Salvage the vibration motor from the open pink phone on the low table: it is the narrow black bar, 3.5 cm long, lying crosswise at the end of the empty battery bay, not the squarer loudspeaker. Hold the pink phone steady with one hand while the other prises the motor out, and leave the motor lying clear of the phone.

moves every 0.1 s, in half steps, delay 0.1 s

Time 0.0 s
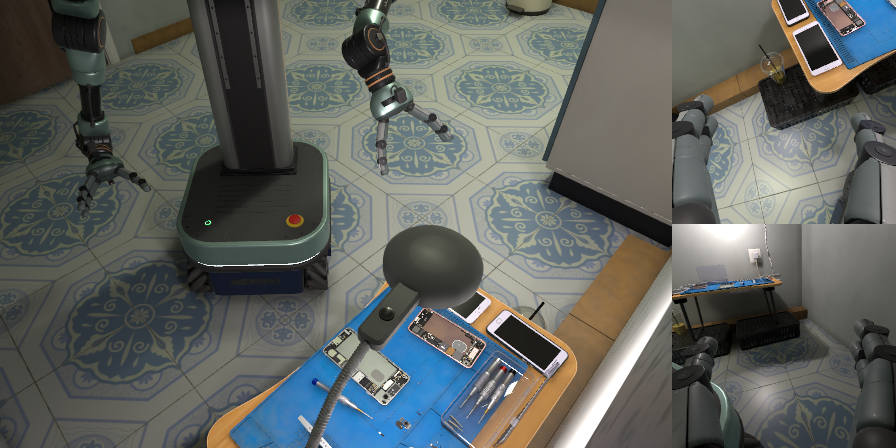C546 R363700465547507412412502453126t500425646i512574647m488574647e355620515 L537662455545573448412527462126t500575645i512426647m488426647e530592557

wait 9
R501498499499500501500t500501500i500499500m500499500 Lt500499500i500501500m500501500
R504494493495496509500t500509500i500491500m500491500 L501498493504504498500t500491500i500509500m500509500
R511486486489494520500t500512500i500488500m500488500 L501496484507510496500t500488500i500512500m500512500
R521476473481490534500t500511500i500489500m500489500 L502492474511516494500t500489500i500511500m500511500
R529466464475486546500t500508499i500490499m500490499 L504490470515520493500t500492500i500511500m500511500
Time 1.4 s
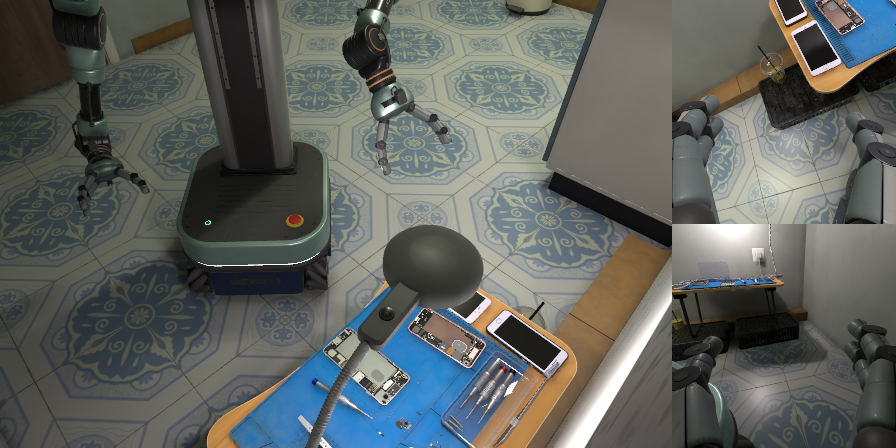C546 R364699463549507413413494451116t500433646i512566647m488566647e355618519 L537662454544574449411530466116t500567646i512434647m488434647e531592556

R533460457470482554500t500507500i500489500m500489500 L505488463518524493500t500493500i500511500m500511500
R539456454466480562500t500506500i500489500m500489500 L506488456521528492500t500494500i500511500m500511500
R540454450463478562500t500506500i500488500m500488500 L506488453522528491500t500494500i500511500m500511500
R540454450459476563500t500507500i500489500m500489500 L505488452521530490500t500494500i500511497m500511497
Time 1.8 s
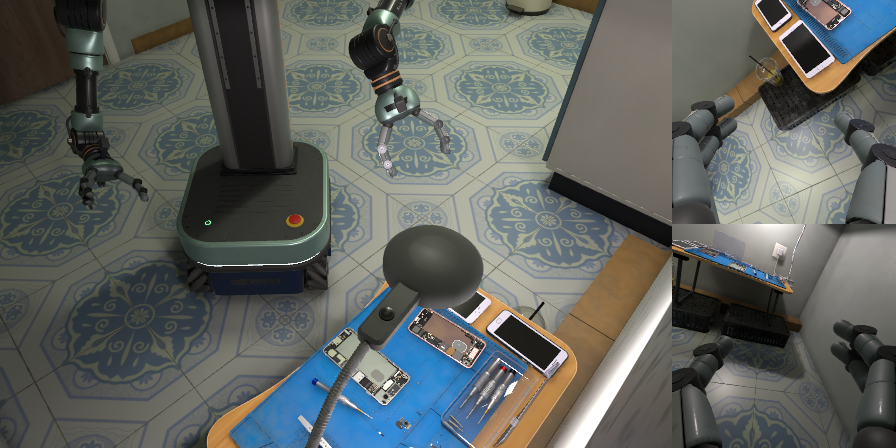C546 R371691454556509418430452447093t500442646i512553647m488553647e353614531 L538660446539578451408538486094t500558646i512447647m488447647e540594547

R539456448456476560500t500508500i500489500m500489500 L503488453521532490500t500493500i500511493m500511493
R540456450456476557500t500508500i500488500m500488500 L506488453522532491500t500492500i500512487m500512487
R539456451456476555500t500509500i500488500m500488500 L506490453521532492500t500491497i500512486m500512486
R539456451453476555500t500509500i500488500m500488500 L506490453518532493500t500491494i500511490m500511490
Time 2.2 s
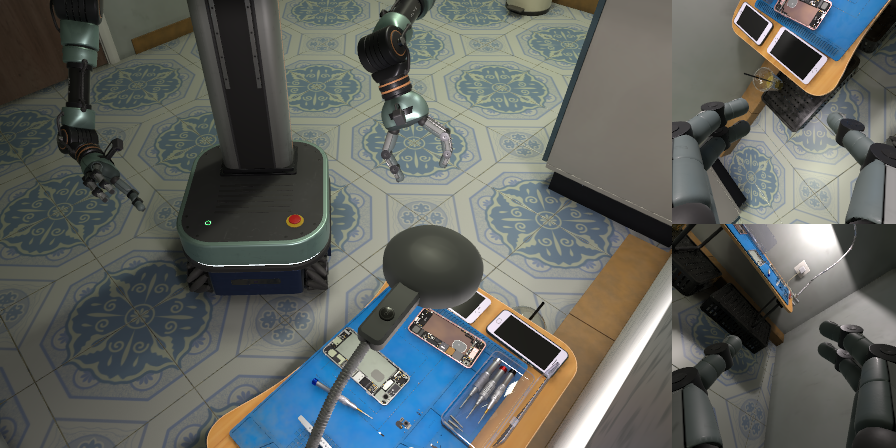C546 R380682444565512425469414459072t500451646i512540647m488540647e351612534 L539658436535583456411544513071t500550646i512462640m488462640e546597535

R537460450453476552500t500509500i500488500m500488500 L505490455517532494500t500491491i500511496m500511496
R539458448450474552500t500510500i500488500m500488500 L505490455518532493500t500490488i500508499m500508499
R540458450449474551500t500512500i500494500m500494500 L505490455518534493500t500489489
R540460450449474551500t500512500i500494500m500494500 L505492455517534494500t500491493
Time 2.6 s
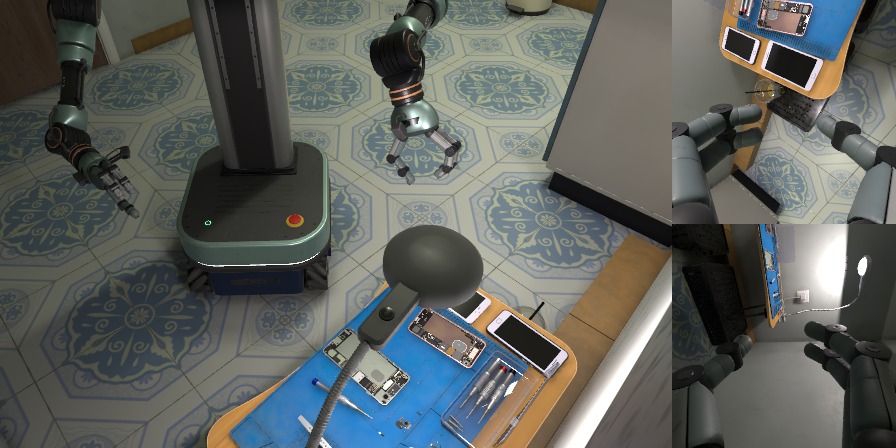C546 R389673433573514433512401492047t500461646i512526647m488526647e350613532 L540656426529587460420545540045t500538637i512475631m488475631e549600525

R541458448444472549500t500513500 L506492453517534494500t500493497
R540460450444472546500t500504499i500495499m500495499 L505492455515534495500t500494499
R539462451444472544500t500502500i500499500m500499500 L505492455515536495500t500498501
R540462450444470541500t500504499i500498499m500498499 L505492455514536494500t500496500
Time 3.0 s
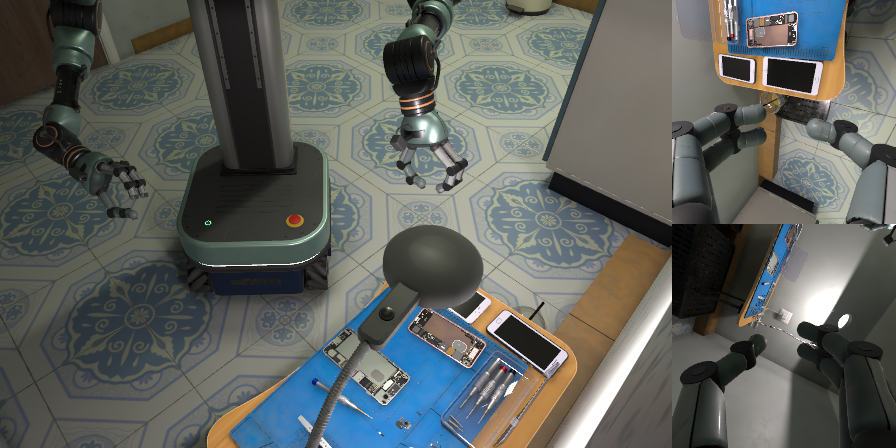C546 R397665422580517442543417535028t500475646i512520647m488520647e352616525 L541654416523590464435542564033t500527630i512477631m488477631e547604514

R540462450443470539500t500511497i500494498m500494498 L505492455513534495500
R540460450440470539500t500504500i500501500m500501500 L506492456513534495500
R540462450440470537500 L505494457514536497500
R540462450438470535500 L503494456514536497500
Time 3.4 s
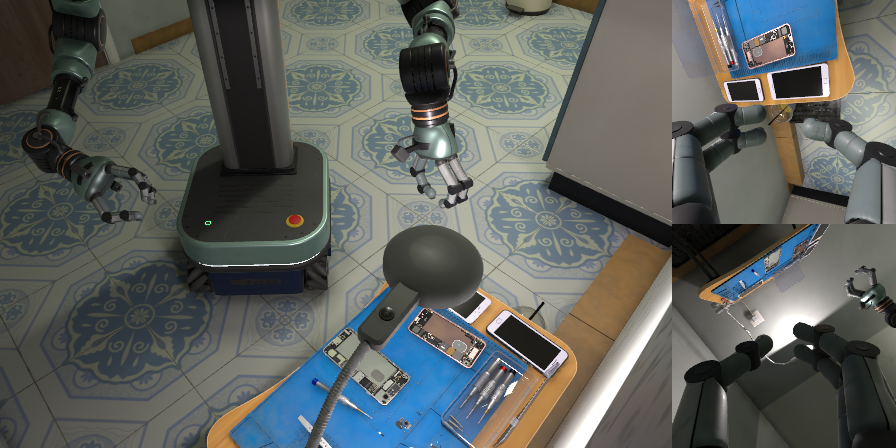C546 R407656410586520454550461577019t500481644i512517646m488517646e357621511 L542653406517594469458535584029t500524630i512477631m488477631e543608500

R540464450436468532500 L505494452511538497500
R539466451437468531500 L505494455511538497500
R539464451437470528500 L506494456510536498500
R540464450435468527500 L506494456510536498500
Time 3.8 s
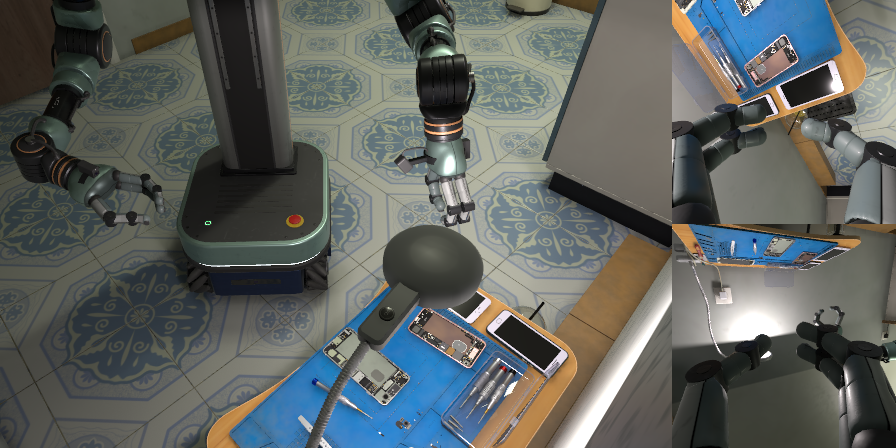C546 R415650401591522464536507593023t500479645i512520646m488520646e362622500 L543653397511596474481528594029t500524630i512477631m488477631e540610490

R539466451435468524500 L505496457510536498500
R540466450434468523500 L505496455510536498500
R539468451434468520500 L505496455508538500500
R539468451432468518500 L505496455507538501500
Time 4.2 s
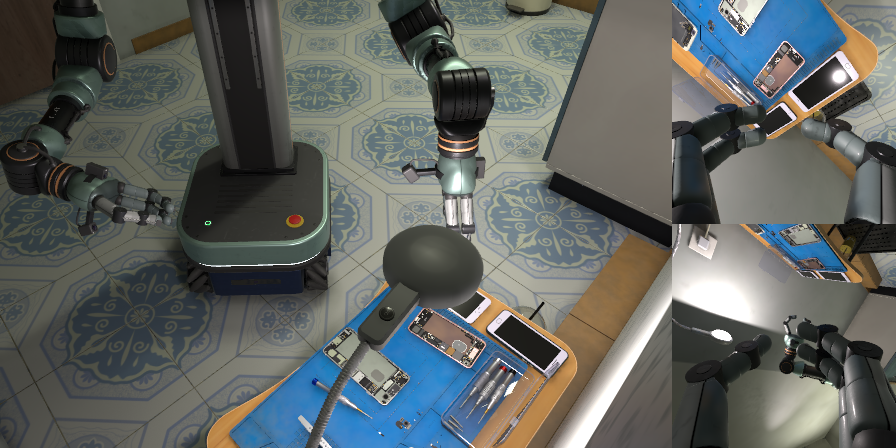C546 R424643390594523474509554583023t500479645i512520646m488520646e369622485 L544653387506598479506521598029t500524630i512477631m488477631e536609478

R540468450431466517500 L503496456507538501500
R543466450430466516500 L503496453507538501500
R540468450431466511500 L505498455506538500500
R539470451431466508500 L506498456504538501500
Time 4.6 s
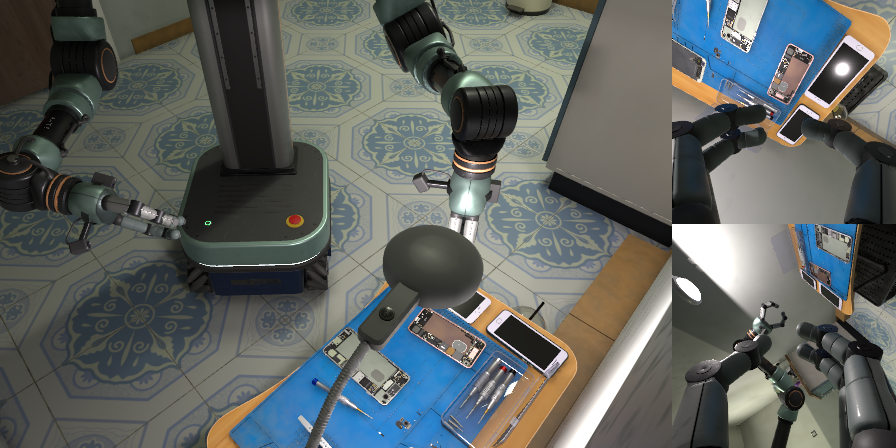C546 R433637380596525486484588546023t500479645i512520646m488520646e376617467 L545652377499599484533515593029t500524630i512477631m488477631e532604464

R539468451431466509500 L505498457504536501500
R539470454432468507500 L505498457504534501500
R529476464448474505500 L504498467503528503500
R521482476463482504500 L501496479501520501500
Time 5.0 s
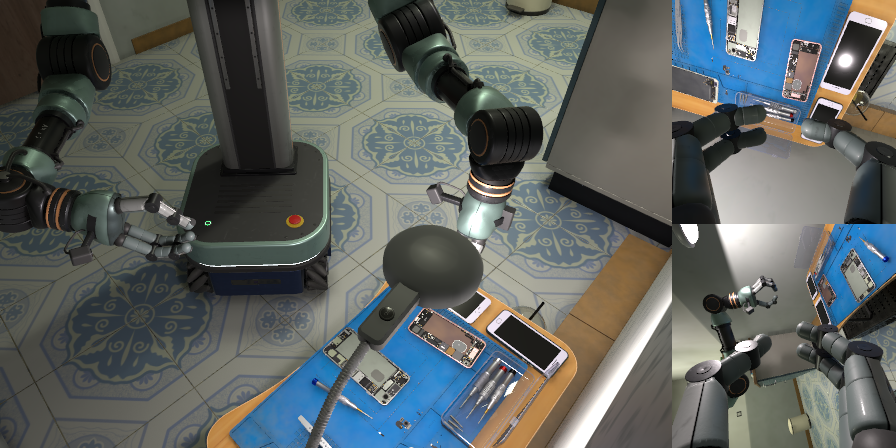C546 R441631369597526497474596494023t500479645i512520646m488520646e381606450 L546653368494599489556512582029t500524630i512477631m488477631e528596451

R508492489482492502500 L500496492500510500500
R503494497492498500500
hold
R500498503500500500500 L500498503
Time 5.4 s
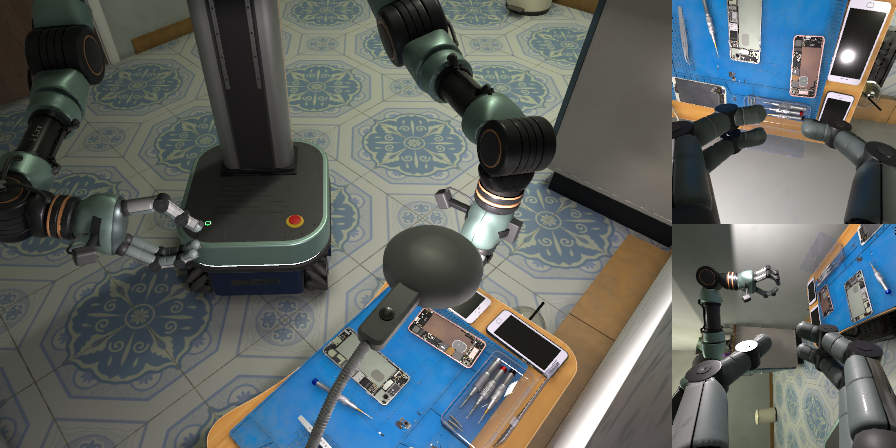C546 R444629366596527501474593475023t500479645i512520646m488520646e383600444 L547653365492599491564512576029t500524630i512477631m488477631e527592446

hold
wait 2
R497496503
R496496504 L499494504
hold
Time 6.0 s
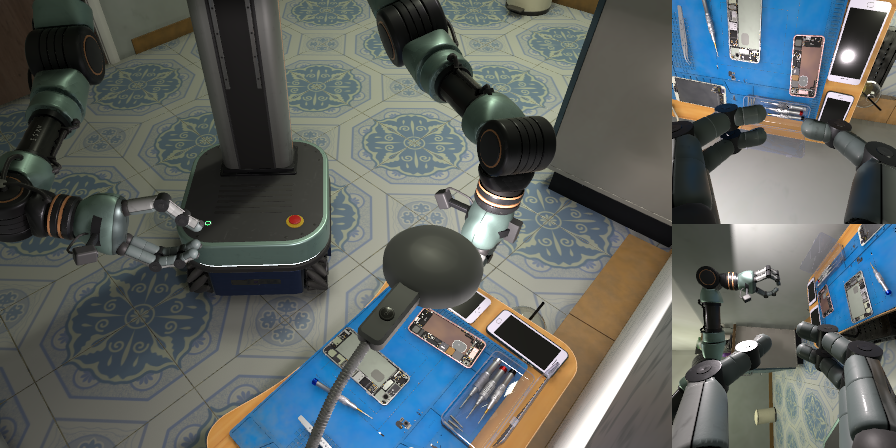C546 R444629366596527501474593475023t500479645i512520646m488520646e383601444 L547653365492599491564512576029t500524630i512477631m488477631e528592447

L497496503
hold
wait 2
R500504503e501502496 L499504501e498502496
R500514503e501514496 L499514501e498514496
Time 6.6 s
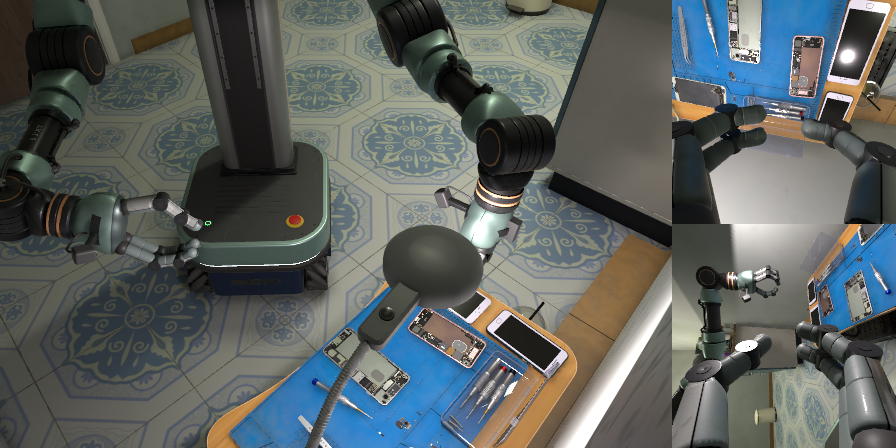C546 R444629366596527501474593475023t500479645i512520646m488520646e383601444 L546653365492599491564512576029t500524630i512477631m488477631e528592447

R499528501e500528497 L499528501e498528496
R499538501e500536494 L499538501e498536496
R499548501e500536494 L500546503e497540494
R499550501e500536494 L500548503e497540494
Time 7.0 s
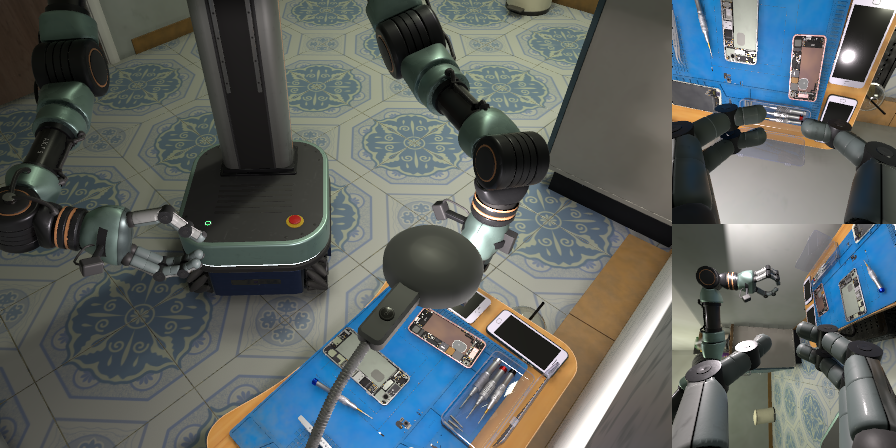C546 R444638366596527501474593475023t500479645i512520646m488520646e383608444 L547661365492599491564512576029t500524630i512477631m488477631e527600446

R499544501e500538494 L497544503e498540496
R499538501e500538497 L499538501e498538496
R500538503e500538497 L499538501e498538496
R500538503e500540497 L499538501e498538496
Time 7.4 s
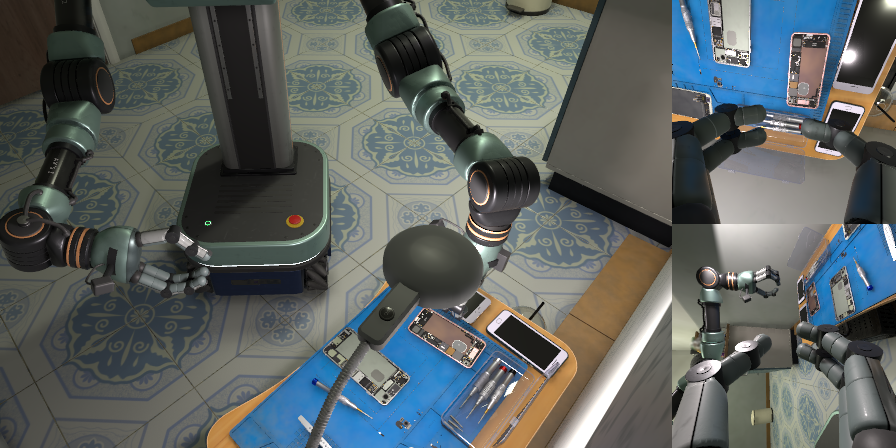C546 R444646366596527501474593475023t500479645i512520646m488520646e383615444 L546670365492599491564512576029t500524630i512477631m488477631e527606446

R500540503e500540497 L499538501e498540496
R499540501e500540497 L500540503e498540496
R497540503e500540497 L500540503e498540496
R499538501e500538497 L499538501e498538496
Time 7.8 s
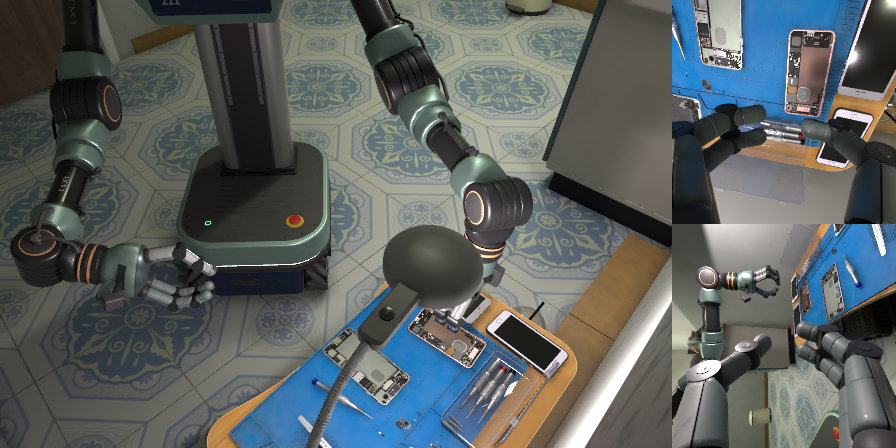C546 R444656366596527501474593475023t500479645i512520646m488520646e383626444 L547680365492599491564512576029t500524630i512477631m488477631e527618446

R500540503e500538497 L499538501e498540496
R500536503e500538497 L499536501e498538496
R499536501e500538497 L499536501e498538496
R499538501e500538497 L499538501e498540496
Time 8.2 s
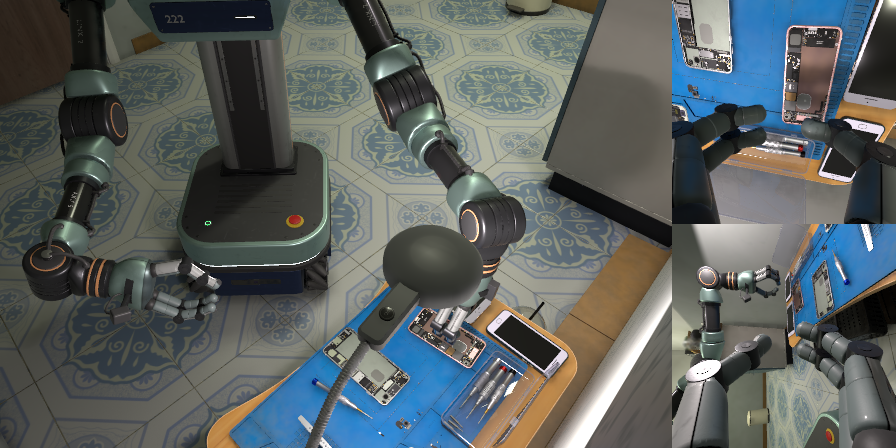C546 R444664366596527501474593475023t500479645i512520646m488520646e383633444 L546688365492599491564512576029t500524630i512477631m488477631e527624446

R499540501e500540497 L499538501e498540496
R499536501e500540497 L499534501e500540497
R499528501e500542500 L500526503e501540499
R499516501e500528500 L500516503e501528499
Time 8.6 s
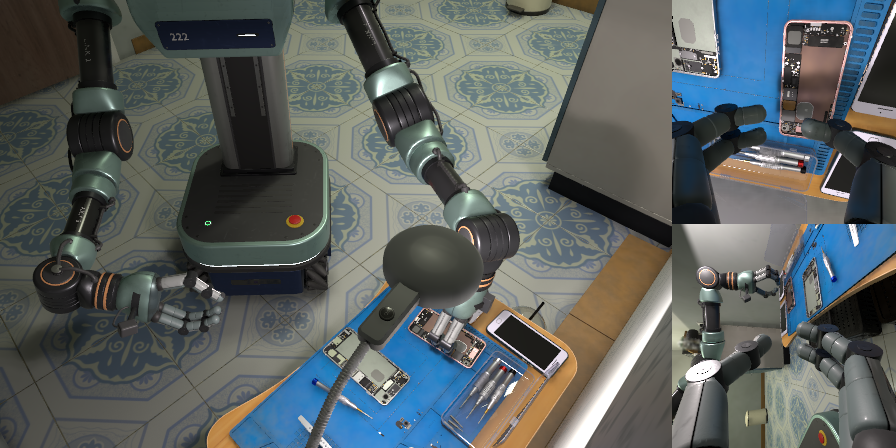C546 R444672366596527501474593475023t500479645i512520646m488520646e383641444 L546696365492599491564512576029t500524630i512477631m488477631e527633446

hold
R500498503 L499498501
hold
hold
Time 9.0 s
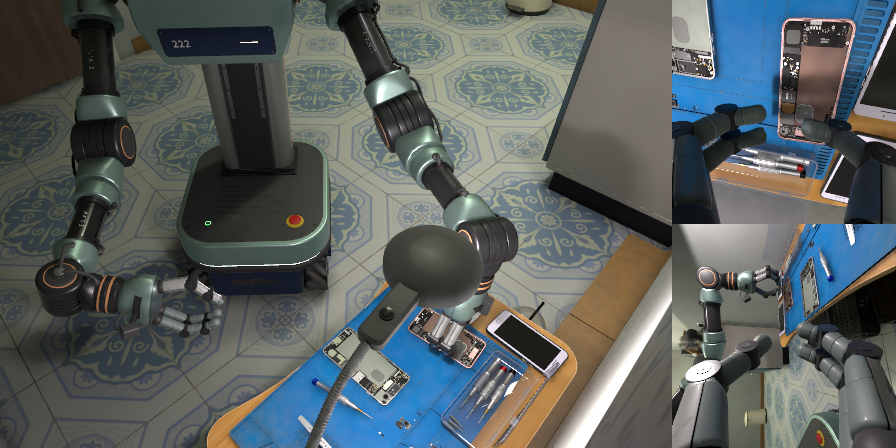C546 R444674366596527501474593475023t500479645i512520646m488520646e383646444 L547697365492599491564512576029t500524630i512477631m488477631e528637447

hold
L492508506501500499500
L485522510501502496500
L479536513501502493500
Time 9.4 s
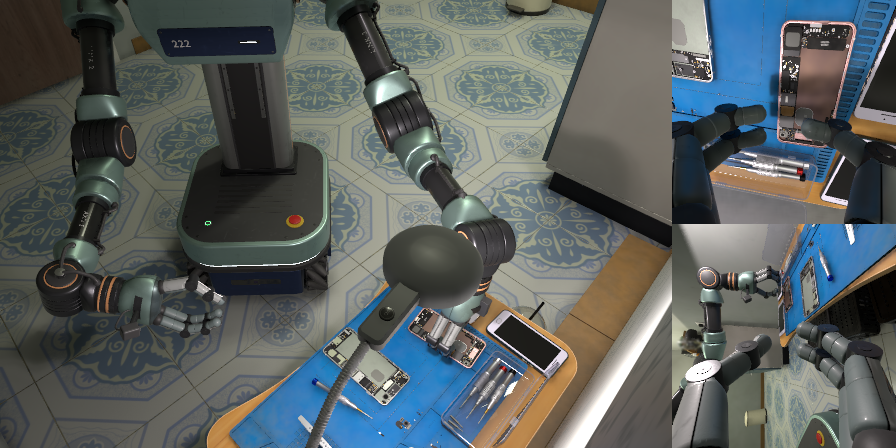C546 R444674366596527501474593475023t500479645i512520646m488520646e383646444 L545700366493599491564511576029t500524630i512477631m488477631e526638447

L478540515501500493500
L483536512
L492526506
L497516503
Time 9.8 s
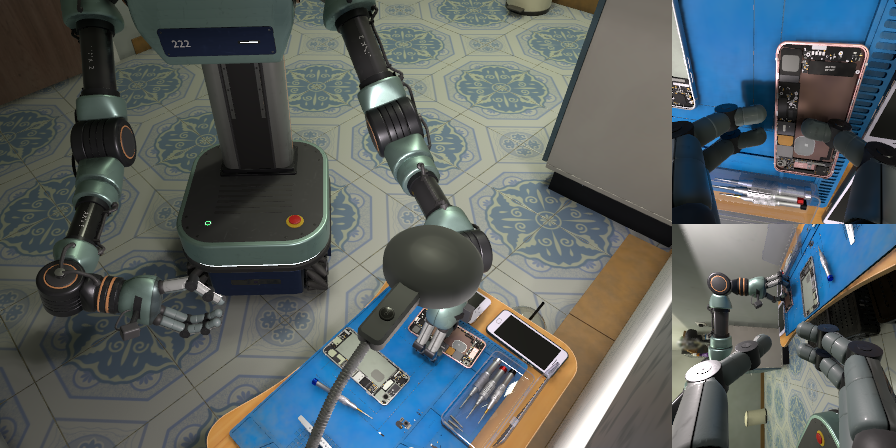C546 R444674366596527501474593475023t500479645i512520646m488520646e383645444 L542708368496600492565508576029t500524630i512477631m488477631e524642449

L499508501
Lt500501501
hold
hold
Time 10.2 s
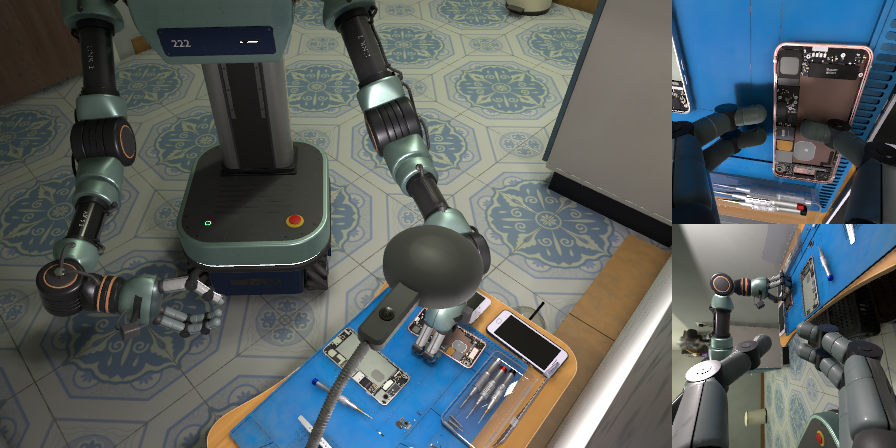C546 R444674366596527501474593475023t500479645i512520646m488520646e383645444 L542708368497600492565508576028t500523628i512477631m488477631e523642449

Lt500497502i500505500m500505500
hold
Lt500497501i500505500m500505500
Lt500498501i500505500m500505500
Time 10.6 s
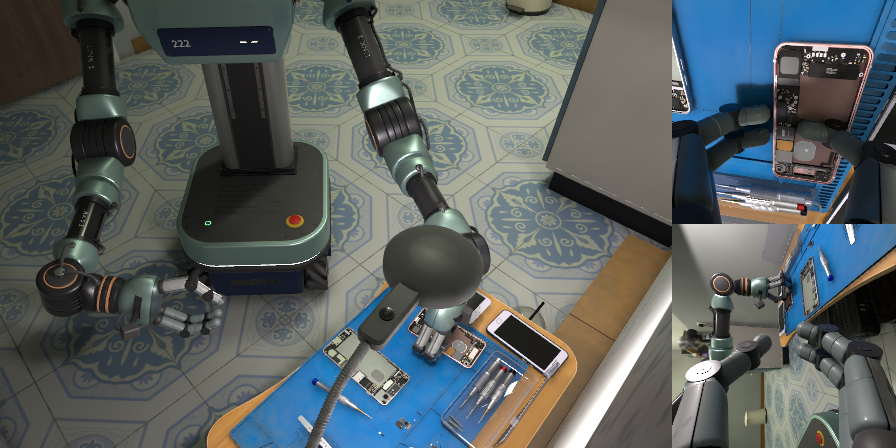C546 R444674366596527501474593475023t500479645i512520646m488520646e383645444 L542708368497600492565508576022t500520628i512481631m488481631e523642449

Li500505500m500505500
L497504503t500498501i500505500m500505500
Lt500498501i500502500m500505500
Lt500501500i500501499m500501499
Lt500499499i500503498m500502498
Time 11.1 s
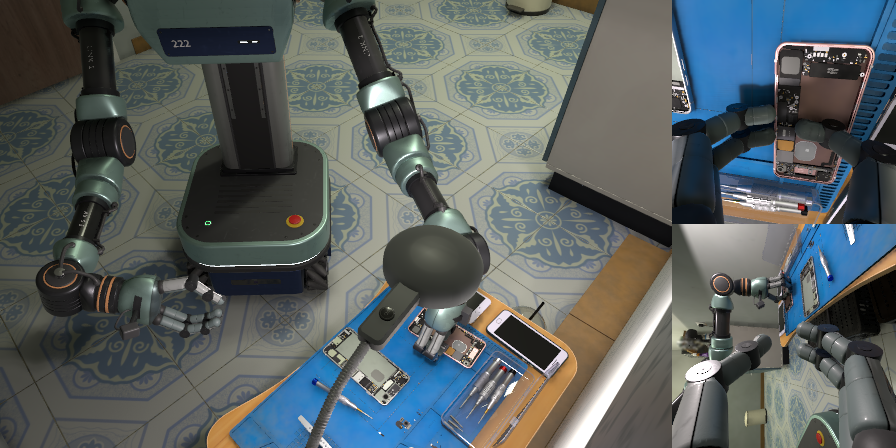C546 R444674366596527501474593475023t500479645i512520646m488520646e383645444 L542708368497600492565508576016t500518629i512485631m488485631e523642449

hold
Lt500497500i500503499m500503499
hold
hold
L499502504
L499500504
hold
L499498501
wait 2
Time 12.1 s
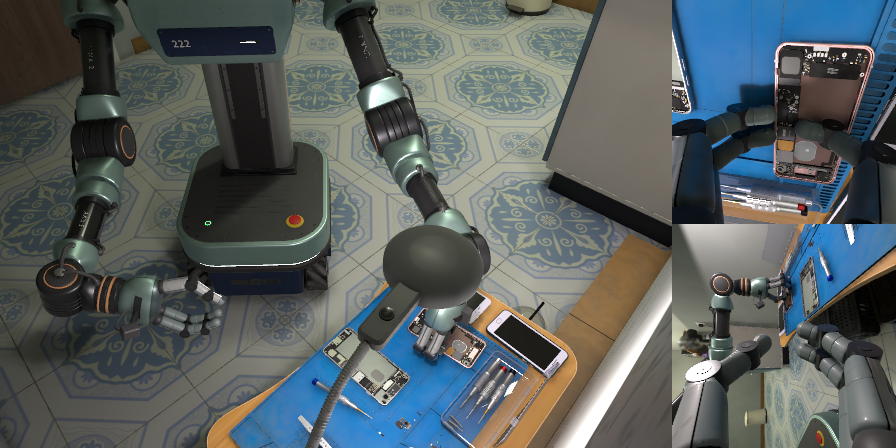C546 R444674366596527501474593475023t500479645i512520646m488520646e383645444 L542708368496600492565508576015t500518629i512486631m488486631e523642449

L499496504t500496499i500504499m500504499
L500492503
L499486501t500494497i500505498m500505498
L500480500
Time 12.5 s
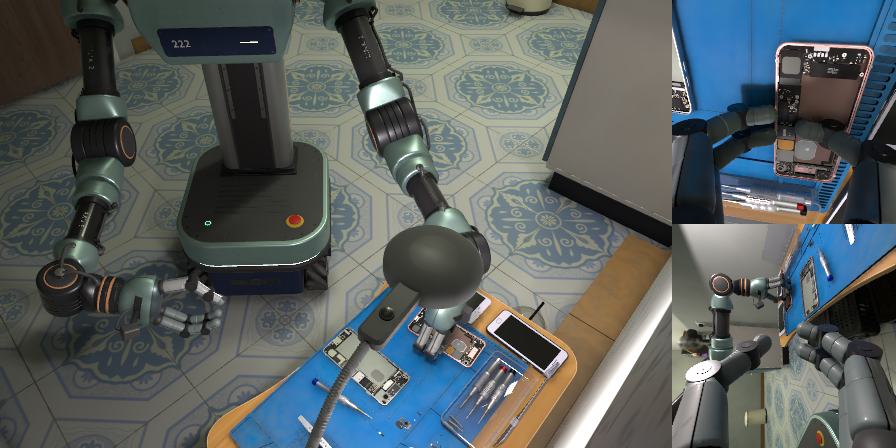C546 R444674366596527501474593475023t500479645i512520646m488520646e383646444 L542707368496600492565508576015t500518630i512486631m488486631e524642449

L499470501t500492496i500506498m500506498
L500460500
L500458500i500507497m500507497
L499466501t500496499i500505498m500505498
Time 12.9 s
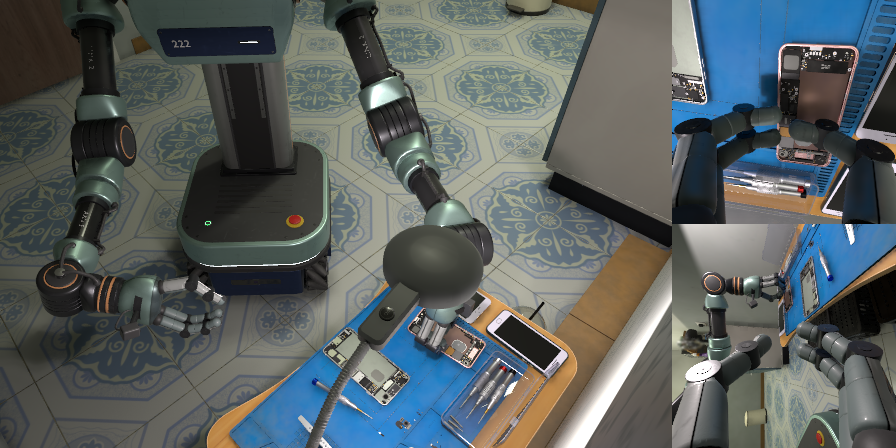C546 R444674366596527501474593475023t500479645i512520646m488520646e383645444 L542700368496600492565509576002t500511626i512492629m488492629e525642450

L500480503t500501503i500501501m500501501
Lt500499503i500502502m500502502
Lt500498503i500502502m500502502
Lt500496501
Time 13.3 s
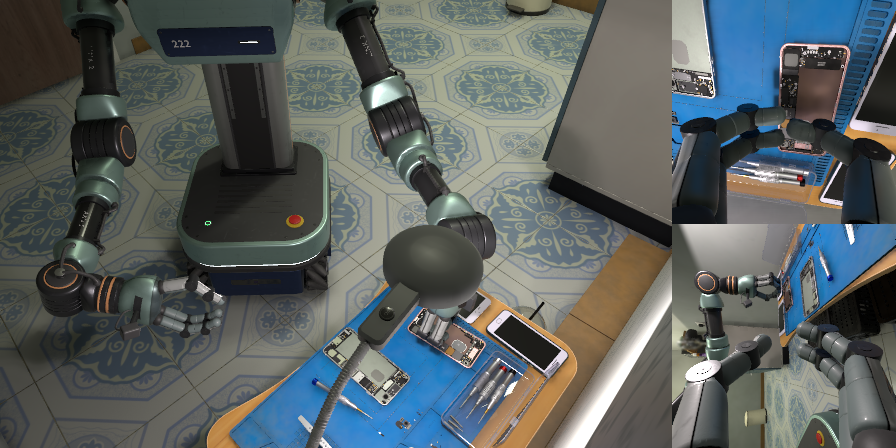C546 R444674366596527501474593475023t500479645i512520646m488520646e383645444 L542698368496600492565508576000t500511629i512494630m488494630e525642450

Lt500503500i500494500m500494500
Lt500513501i500485500m500485500
Lt500515500i500483500m500484500
Lm500488500
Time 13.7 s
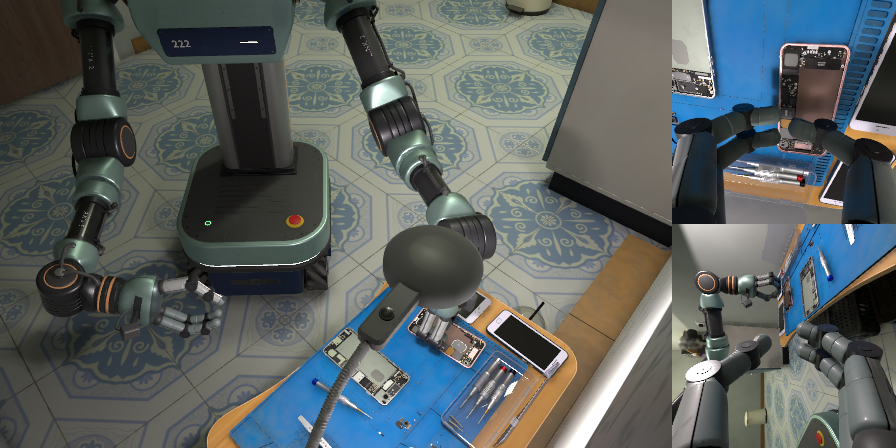C546 R444674366596527501474593475023t500479645i512520646m488520646e383645444 L542698368496600492565508576012t500516630i512487630m488487630e525642450

hold
Lt500502500m500497500
hold
hold
hold
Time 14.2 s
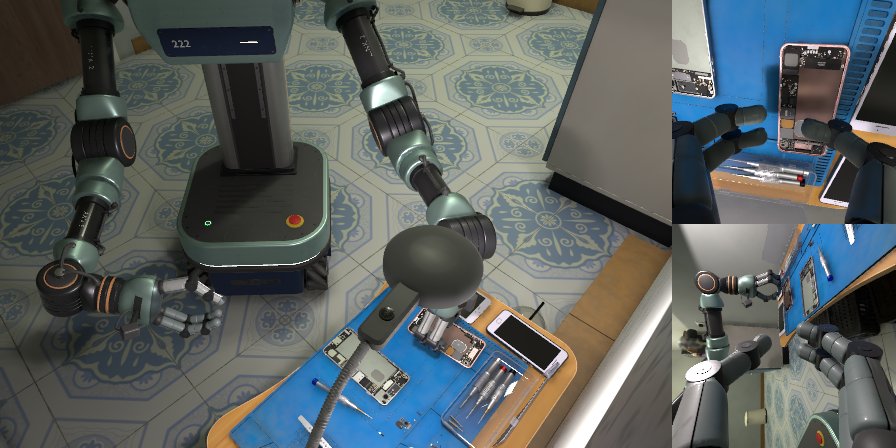C546 R444674366596527501474593475023t500479645i512520646m488520646e383645444 L542698368496600492565508576029t500524629i512478630m488478630e525642450

L499506501
L499518501499500501500
L499532501497498503500
L497538500497498503500
L497534500
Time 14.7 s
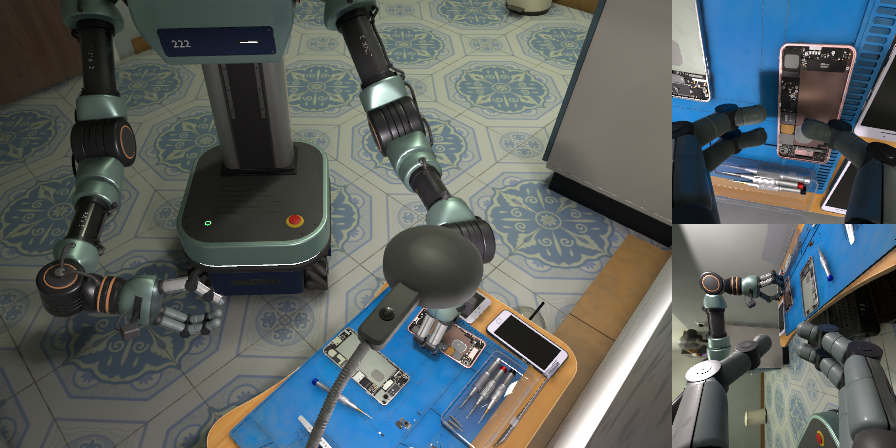C546 R444674366596527501474593475023t500479645i512520646m488520646e383646444 L542703368495599491564510576029t500524629i512478630m488478630e525642450

L499524501
L499516501
L499510501
L499508501
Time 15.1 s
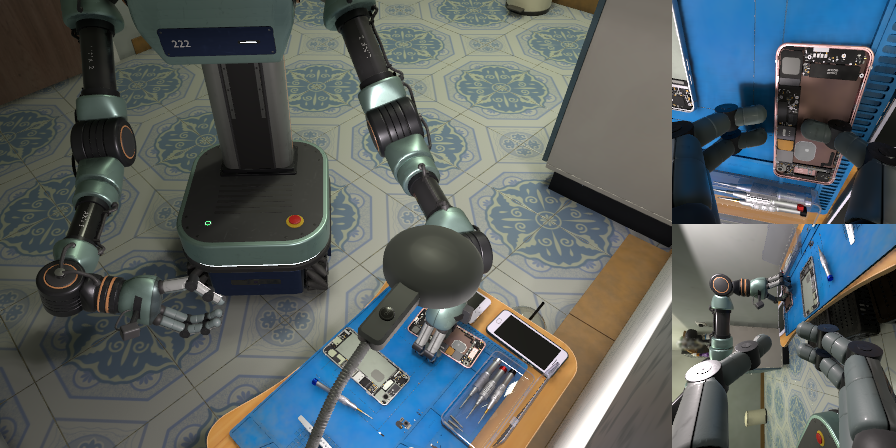C546 R444674366596527501474593475023t500479645i512520646m488520646e383645444 L542708368495599491564511576028t500523629i512478630m488478630e524642450

Lt500501502
Lt500496502i500505500m500505500
hold
Lm500505500
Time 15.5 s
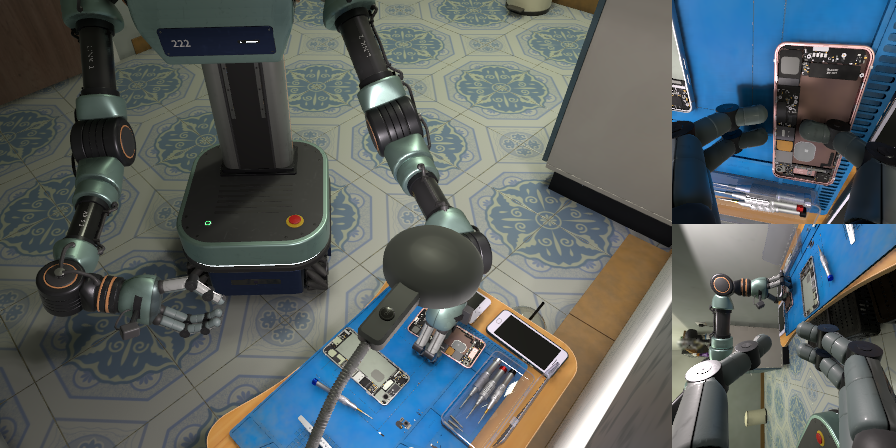C546 R444674366596527501474593475023t500479645i512520646m488520646e383645444 L542708368495599491564510576022t500519628i512481630m488481630e524642449

Lt500498502i500505500m500505500
Li500505500m500505500
Lt500503501i500505500m500505500
Lt500504501i500505500m500500501
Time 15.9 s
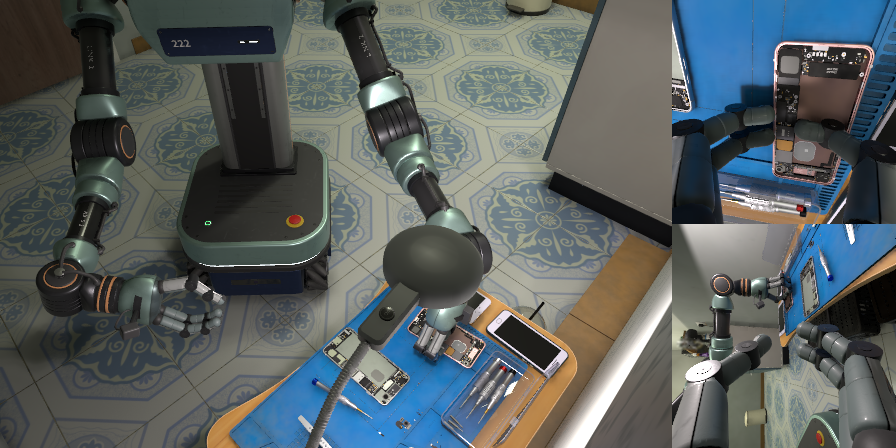C546 R444674366596527501474593475023t500479645i512520646m488520646e383645444 L542708368495599491564510576016t500518628i512485630m488485631e524642449

Lt500500501i500500499m500501499
Lt500497500i500500499m500501499
hold
Lt500497500i500502500m500503499
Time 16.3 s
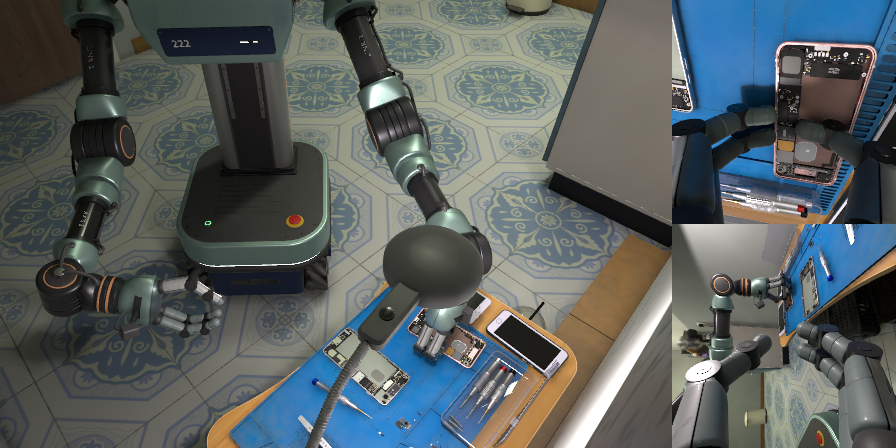C546 R444674366596527501474593475023t500479645i512520646m488520646e383645444 L542708368495599491564510576016t500518628i512486630m488486630e524642449

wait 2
L497502503
L497500503
hold
L497498503
Lt500496499i500504498m500504498
hold
L499496501t500494499i500505498m500505498
hold
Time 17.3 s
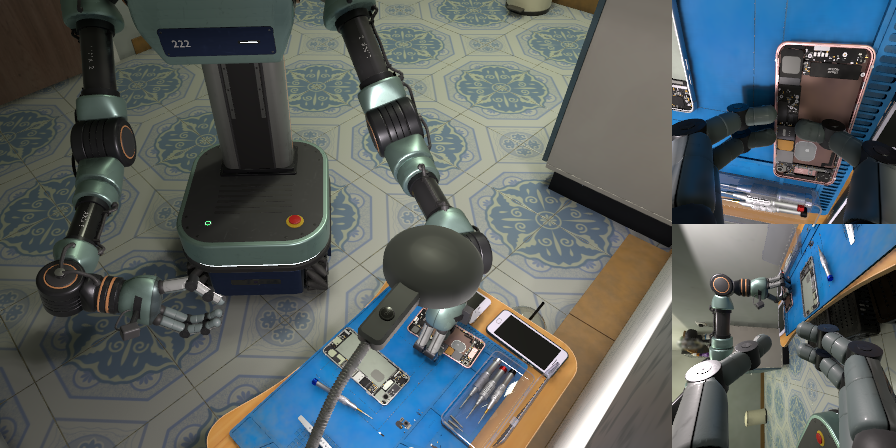C546 R444674366596527501474593475023t500479645i512520646m488520646e383645444 L542708368495599491564511576015t500518628i512486631m488486631e524642450

L499494501t500493497i500506497m500506497
L499492501
L499488501t500492496i500508496m500508496
L499482501
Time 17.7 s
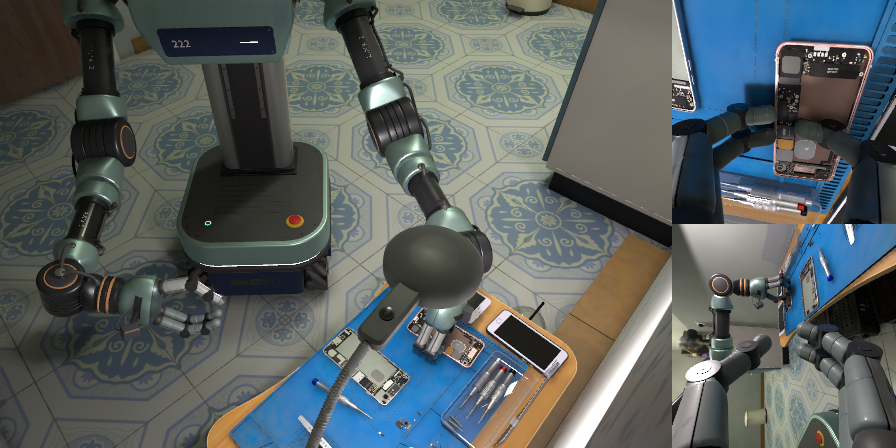C546 R444674366596527501474593475023t500479645i512520646m488520646e383646444 L541707368494599491564511576015t500518630i512486631m488486631e524642450

L501472501t500491495
L501462501
L500460500
L499464501
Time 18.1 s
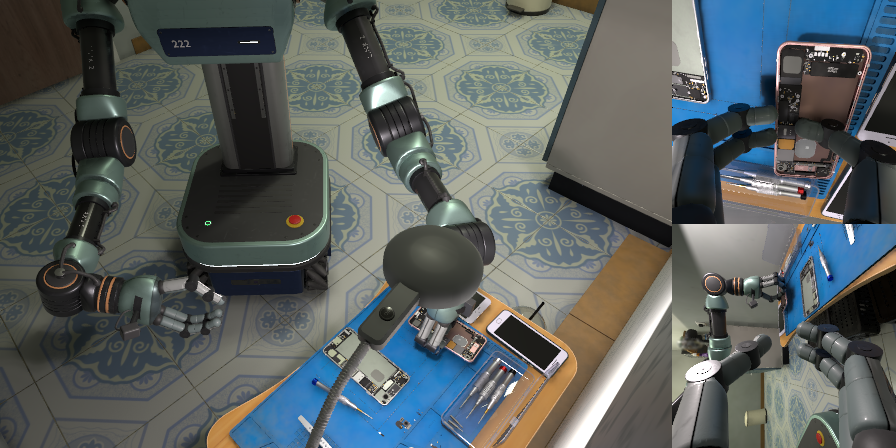C546 R444674366596527501474593475023t500479645i512520646m488520646e383646444 L542701368494599491564511576015t500518630i512487631m488487631e525642450

L500478503
hold
hold
Lt500490493i500507497m500507497
hold
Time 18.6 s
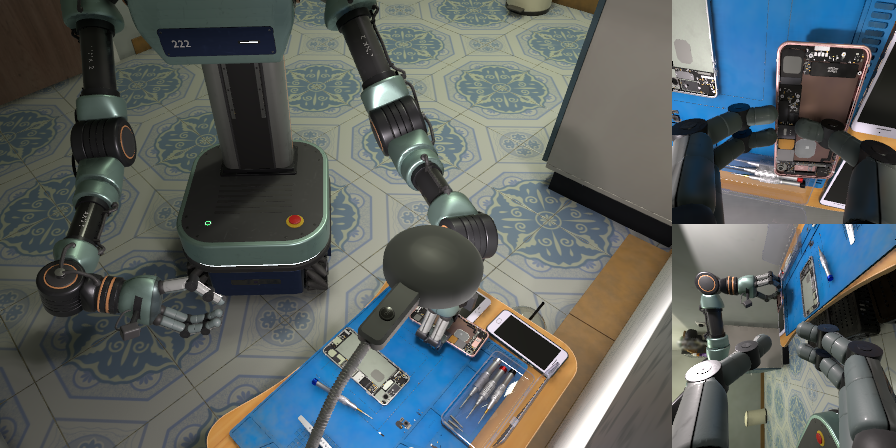C546 R444674366596527501474593475023t500479645i512520646m488520646e383645444 L542698368494599491564511576015t500518630i512487631m488487631e526642451

L499496501
L496494502500498500500
L492492500500494503500
L484490499500486503500
